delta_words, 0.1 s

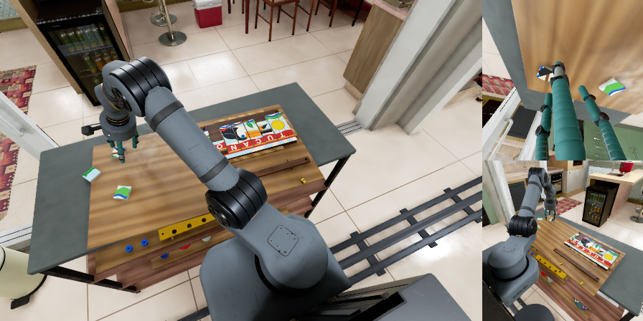R -445 679 516, -35 93 9, 88 36 -31, 71. Base. Camera 767, 0 82 57, 100 0 0

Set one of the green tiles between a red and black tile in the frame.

R left 54 down 1 near 22 tipaway 2 cw 5 tipleft 1
